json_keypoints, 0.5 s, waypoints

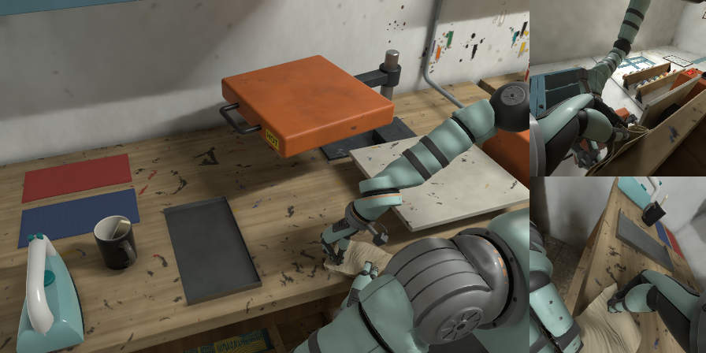R 393 171 16, -9 -15 -98, 49 85 -17, 0, tips 11 37 105, 17 42 105, 4 41 105. L 332 122 24, 70 -64 -31, -23 21 -95, 0, tips 12 -31 106, 17 -43 106, 3 -43 107. Camera -271 556 832, 75 -24 -61, -32 -95 -1
{"right": {"points": [403.8, 188.8, 134.4, 388.5, 162.4, 18.0, 398.3, 179.4, 14.5], "thumb": [11.4, 37.3, 105.1], "index": [17.2, 41.7, 105.3], "middle": [4.3, 41.3, 105.5]}, "left": {"points": [247.6, 198.4, 61.4, 329.7, 123.8, 14.5, 334.4, 119.7, 33.7], "thumb": [12.0, -30.7, 105.8], "index": [17.0, -43.4, 105.8], "middle": [3.3, -43.5, 107.1]}}

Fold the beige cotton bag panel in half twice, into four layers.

{"right": {"points": [403.4, 188.7, 132.8, 388.1, 162.0, 16.4, 397.9, 179.1, 12.9], "thumb": [13.9, 53.8, 99.2], "index": [16.5, 29.6, 100.6], "middle": [4.1, 36.8, 103.1]}, "left": {"points": [247.8, 198.6, 61.4, 329.9, 124.0, 14.5, 334.5, 119.8, 33.5], "thumb": [13.2, -42.5, 102.0], "index": [17.5, -36.9, 103.3], "middle": [3.3, -40.0, 104.1]}}
